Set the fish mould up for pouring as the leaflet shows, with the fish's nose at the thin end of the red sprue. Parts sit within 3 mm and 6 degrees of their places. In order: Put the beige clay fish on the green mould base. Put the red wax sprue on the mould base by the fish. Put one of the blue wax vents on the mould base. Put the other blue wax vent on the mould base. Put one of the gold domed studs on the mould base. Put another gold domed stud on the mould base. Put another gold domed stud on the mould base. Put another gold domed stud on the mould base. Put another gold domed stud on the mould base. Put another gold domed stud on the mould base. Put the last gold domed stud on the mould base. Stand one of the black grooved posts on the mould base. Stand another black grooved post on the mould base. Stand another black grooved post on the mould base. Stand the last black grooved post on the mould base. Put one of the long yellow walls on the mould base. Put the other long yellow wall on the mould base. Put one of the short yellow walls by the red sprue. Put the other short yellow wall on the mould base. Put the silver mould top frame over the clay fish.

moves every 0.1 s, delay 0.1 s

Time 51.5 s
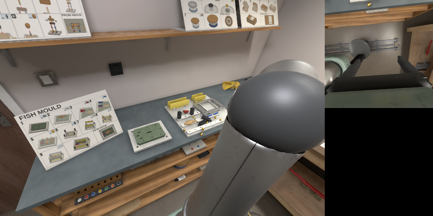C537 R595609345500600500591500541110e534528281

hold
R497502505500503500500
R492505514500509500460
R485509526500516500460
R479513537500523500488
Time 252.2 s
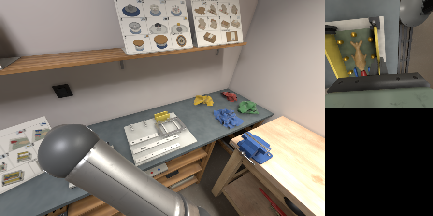C537 R404673337500600500541500409005e455557288

R500501500
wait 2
R499500500500500500511
hold
R500500500
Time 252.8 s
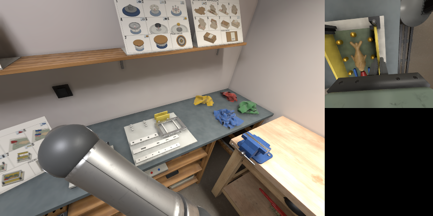C537 R404673337500600500541500409016e455558288

hold
hold
hold
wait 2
R500493500
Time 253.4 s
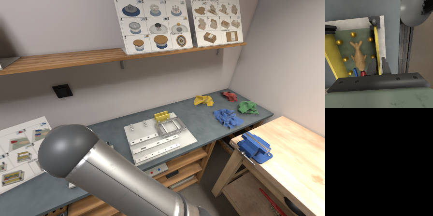C537 R404673337500600500541500409016e455558288

R501486501
R504480505
R510478512500500500506
R520481523
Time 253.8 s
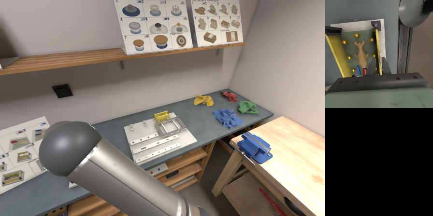C537 R406665340500600500541500409021e459554288

R529486534
R536492542
R541495546
R543497548
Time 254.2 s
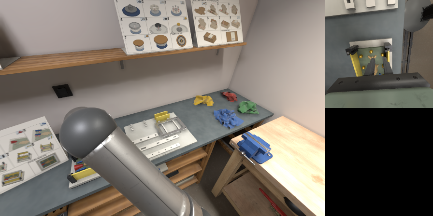C537 R421661357500600500541500409022e465551297

R543498549
R542499549
R542499549
R542499549
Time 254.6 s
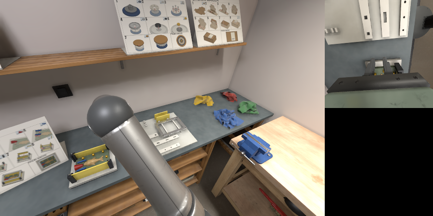C537 R440660379500600500541500409022e471552310

R543500549
R543501548
R542502548
R542503549
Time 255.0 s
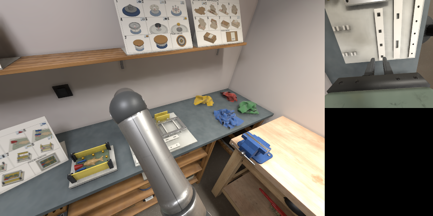C537 R457660398500600500541500409022e476556320

R542504549
R543504549
R542505548500499500500
R542506548
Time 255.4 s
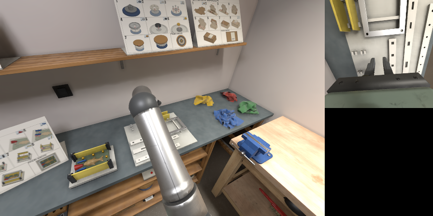C537 R478662423500600499541500409022e487569340

R542506548
R541506546
R536506542
R528505533
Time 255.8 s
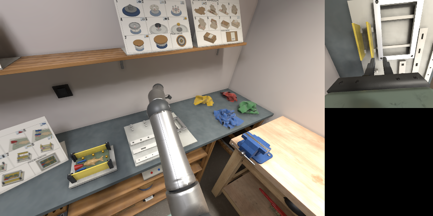C537 R496665443500600499542499409022e500588354

R519503523
R509501512
hold
hold
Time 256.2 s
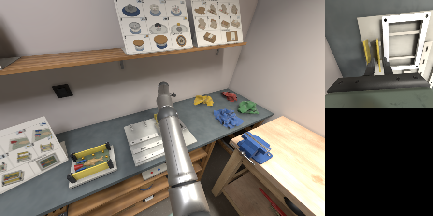C537 R501666449500600499542500409022e506598359

hold
R499507500
R498514499501501500500
R498520499
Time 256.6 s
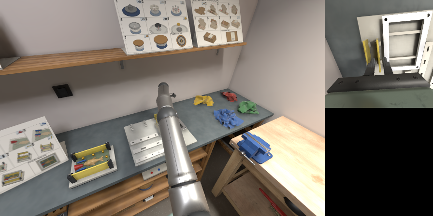C537 R501668449500600500541500409022e505598359

R499521500
R500517500
R500510500
R499504500
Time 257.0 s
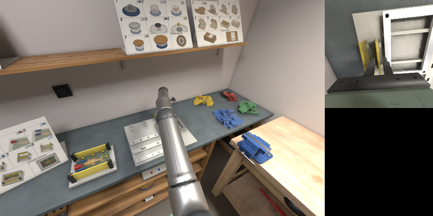C537 R501676449500600501541501409022e504601359

hold
R500500500
R500499500500500500478
R500500500
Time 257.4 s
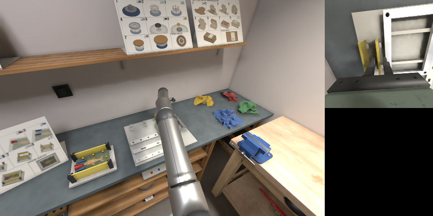C537 R501676449500600501541501409007e504601359

hold
hold
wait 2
R500497500
R500492500
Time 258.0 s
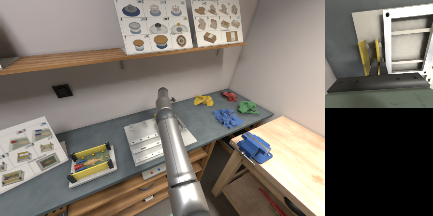C537 R501676449500600501541501409005e504601359

R500484500
R500479500
R497478497500499500500
R492479493499497500500
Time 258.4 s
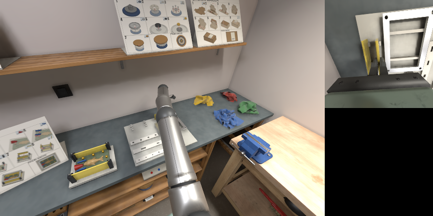C537 R500668448500600501541501409005e504596358

R483482486500494500500
R475486479500491499500
R465488470500488499500e472463476
R458491464500485500500e470463472
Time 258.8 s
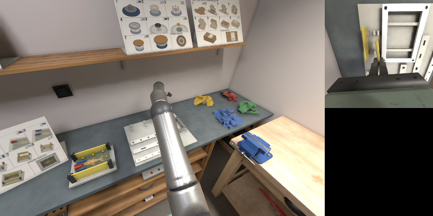C537 R492662441500600501551500414005e499587354

R454491461499483500500
R454491460499483500500
R453492459500483500500
R452492459500483500500
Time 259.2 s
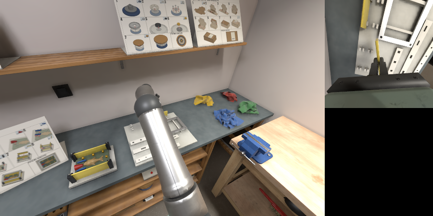C537 R469658421500600501574501432005e485568337

R452492459499483500500
R453493459499483500500
R452493459500483500500
R452494459500483500500
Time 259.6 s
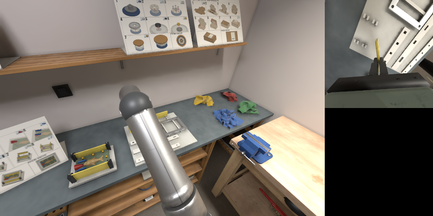C537 R450655405500600500587501451005e480561328

R452495460500483500500
R452495460500483500500
R452496459499483500500
R453496459499482500500
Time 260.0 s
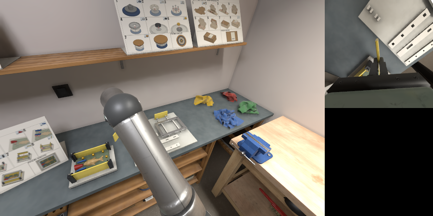C537 R426652385500600500598500479005e472556316

R452496460500482500500
R452498460500483500500
R452499459500483500500
R452499459500483501500
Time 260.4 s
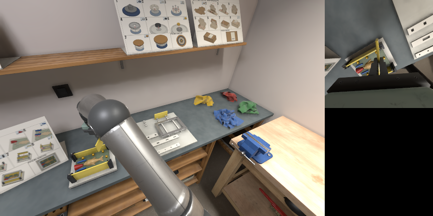C537 R405651367500600500600500506005e465557309

R452500459500483501500
R453501460500483500500
R457502463500485500500
R464504469500487500500
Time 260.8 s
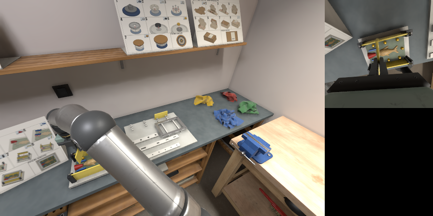C537 R384652349500600500595500531005e456563303

R475505479500491500500
R485505487500494501500
R493503494
hold
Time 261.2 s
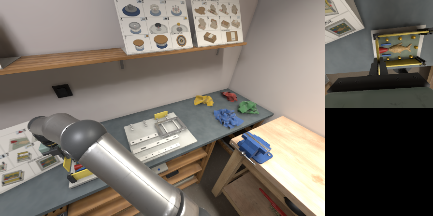C537 R376654342499600500591501541005e452566301

hold
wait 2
R500503500499500499500
R500506499
R500509500
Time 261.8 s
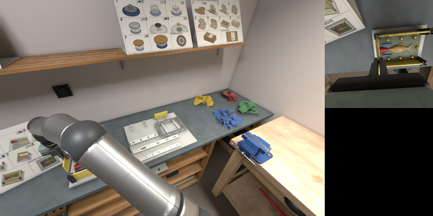C537 R376654342500600500591500541005e452567302

R501510500
R500511500
R500509500
R500506500
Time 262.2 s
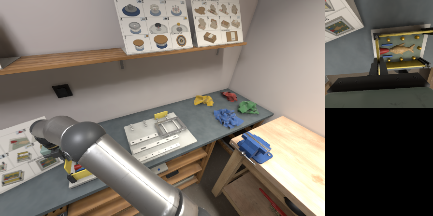C537 R376658342500600499591500541005e451569302

R500504500
hold
hold
hold
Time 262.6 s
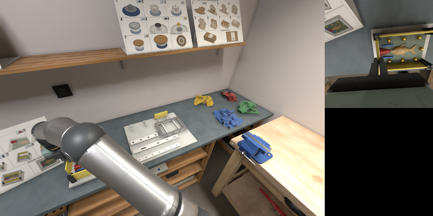C537 R376660342500600499591500541005e450569302

R500505500
R500512500
R500518500
R500521500
